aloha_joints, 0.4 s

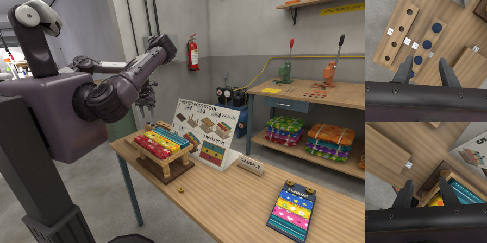R joints 118 15 -115 95 -70 25 -29, 485 -44 211, 0 0 -100, 29 -96 0, 46. L joints 108 1 -126 50 -62 43 57, 641 32 202, 1 -20 -98, -100 -3 0, 46. Torso joints 778. Base. Camera -303 -664 589, 81 41 -41, 41 -91 -10
[1.888, 0.023, -2.206, 0.869, -1.075, 0.756, 1.002, 0.42, 2.059, 0.267, -2.016, 1.659, -1.225, 0.436, -0.500, 0.41, 0.778, 0.000, 0.000, 0.000]

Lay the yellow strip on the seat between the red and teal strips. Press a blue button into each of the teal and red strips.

[1.894, 0.030, -2.197, 0.887, -1.078, 0.745, 1.007, 0.42, 2.062, 0.275, -2.012, 1.673, -1.226, 0.433, -0.494, 0.41, 0.778, 0.055, 0.047, 0.077]
